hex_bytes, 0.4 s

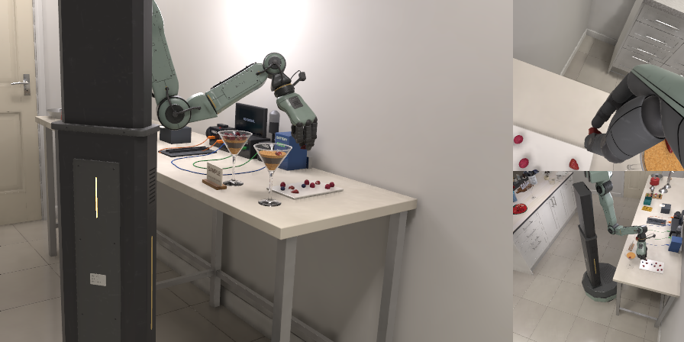R 168 297 1683, 14 94 30, 52 19 -84, 2, tips 20 41 149, 21 72 150, 8 53 87, -13 48 77. Base. Camera 478, 1 23 97, 100 -5 0

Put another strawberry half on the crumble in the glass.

5147FF53674C8C48E7FE9800800800800800800800800800800800800800800800
